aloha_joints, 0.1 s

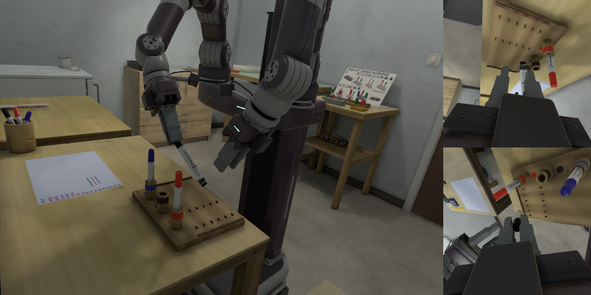R joints -28 23 44 70 58 38 -6, 448 150 941, 2 60 -80, -19 -78 -59, 13. L joints 31 26 22 107 41 43 30, 390 271 913, 10 -46 -88, 99 10 6, 28. Torso joints 693. Base. Camera 786 668 1155, -65 -68 -35, -75 66 10
[0.538, 0.452, 0.376, 1.869, 0.708, 0.748, 0.520, 0.29, -0.491, 0.398, 0.763, 1.228, 1.011, 0.656, -0.111, 0.14, 0.693, 0.000, 0.000, 0.000]

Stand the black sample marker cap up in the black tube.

[0.526, 0.472, 0.359, 1.858, 0.527, 0.683, 0.583, 0.29, -0.537, 0.430, 0.674, 1.233, 0.791, 0.616, 0.012, 0.00, 0.693, 0.000, 0.000, 0.000]
